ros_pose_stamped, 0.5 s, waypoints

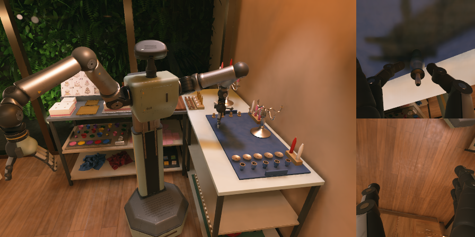R 439 -631 361, 0 0 -100, 0 100 0, 126, tips 0 -75 145, 23 74 147, 0 74 147, -23 74 147. L 41 568 83, 0 -1 -100, 66 -75 1, 38, tips 0 29 145, 23 -100 131, 0 -27 147, -23 -103 129. Base. Camera 1221 -414 914, -78 40 -48, 45 89 1
right_pose: {position: {x: 0.4390, y: -0.6307, z: 0.3605}, orientation: {x: 0.000, y: -1.000, z: 0.000, w: 0.001}}
right_gripper: {position: 0.1261}
right_thumb: {thumb_x: 0.0000, thumb_y: -0.0753, thumb_z: 0.1451}
right_index: {index_x: 0.0230, index_y: 0.0736, index_z: 0.1467}
right_middle: {middle_x: 0.0000, middle_y: 0.0736, middle_z: 0.1467}
right_ring: {ring_x: -0.0230, ring_y: 0.0736, ring_z: 0.1467}
left_pose: {position: {x: 0.0410, y: 0.5685, z: 0.0827}, orientation: {x: 0.935, y: 0.355, z: 0.000, w: 0.004}}
left_gripper: {position: 0.0379}
left_thumb: {thumb_x: 0.0000, thumb_y: 0.0287, thumb_z: 0.1448}
left_index: {index_x: 0.0230, index_y: -0.1003, index_z: 0.1312}
left_middle: {middle_x: 0.0000, middle_y: -0.0268, middle_z: 0.1465}
left_ring: {ring_x: -0.0230, ring_y: -0.1025, ring_z: 0.1290}
base: {forward: 0.0000, left: 0.0000, turn_left: 0.000}

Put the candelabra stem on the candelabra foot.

right_pose: {position: {x: 0.4390, y: -0.6305, z: 0.3605}, orientation: {x: 0.000, y: -1.000, z: 0.000, w: 0.000}}
left_pose: {position: {x: 0.0413, y: 0.5680, z: 0.0696}, orientation: {x: 0.935, y: 0.355, z: 0.000, w: 0.004}}
left_gripper: {position: 0.0106}
left_thumb: {thumb_x: 0.0000, thumb_y: 0.0218, thumb_z: 0.1435}
left_index: {index_x: 0.0230, index_y: -0.1015, index_z: 0.1301}
left_middle: {middle_x: 0.0000, middle_y: -0.0163, middle_z: 0.1446}
left_ring: {ring_x: -0.0230, ring_y: -0.1010, ring_z: 0.1305}
